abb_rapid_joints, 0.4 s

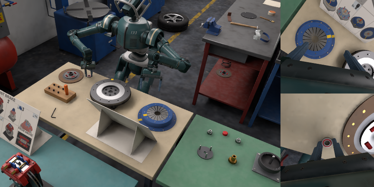R joints 63 52 -77 119 -109 90 30, 379 -195 17, 0 0 -100, 58 -81 0, 32. L joints 57 68 -32 109 -115 104 50, 476 415 217, 38 17 -91, 40 -92 0, 110. Torso joints 394. Base. Camera 1696 1010 1277, -68 -37 -63, -51 86 5
T_ROB_R: MoveAbsJ [63.2,51.7,-77.3,119.1,-108.5,90.4,29.9], vmax, fine, tool0;
T_ROB_R: g_MoveTo 31.6;
T_ROB_L: MoveAbsJ [56.7,67.5,-32.1,108.9,-115.0,104.0,49.7], vmax, fine, tool0;
T_ROB_L: g_MoveTo 110.0;
Set_torso [393.9];
Set_base [0.0,0.0,0.0];

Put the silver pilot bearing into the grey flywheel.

T_ROB_R: MoveAbsJ [65.6,52.0,-75.4,120.4,-105.4,93.2,30.5], vmax, fine, tool0;
T_ROB_R: g_MoveTo 0.0;
T_ROB_L: MoveAbsJ [56.6,67.6,-32.1,109.0,-115.0,103.9,49.7], vmax, fine, tool0;
